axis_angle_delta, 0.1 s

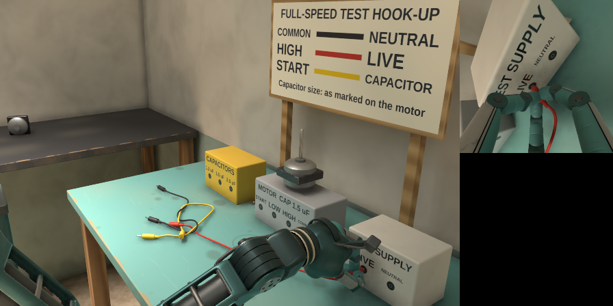R 188 636 893, -2 78 -63, 2 -63 -78, 1, tips 0 -2 146, 11 6 150, -11 6 151. Base. Camera 628 88 1341, -80 51 -32, 54 84 0

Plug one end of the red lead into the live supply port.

position: 0.1 0.6 0.0; rotation: 0.94 -0.16 -0.30 0.2; gripper: 1.1; thumb: 0.0 1.2 -0.9; index: -2.8 -1.6 -2.2; middle: 2.9 -1.7 -2.4
base: 0.0 0.0 0.0
